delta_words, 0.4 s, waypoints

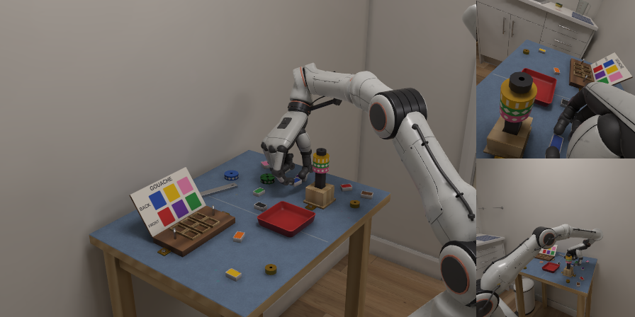R 138 705 1358, 17 97 -20, -76 0 -65, 11, tips 25 42 155, 25 87 157, 9 62 97, -14 57 86, -30 57 78. Camera 739, -1 42 91, 100 3 0

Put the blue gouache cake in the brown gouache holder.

R left 10 up 1 near 3 cw 3 close 11t501506498i501493497m500501493r499501495l499502495
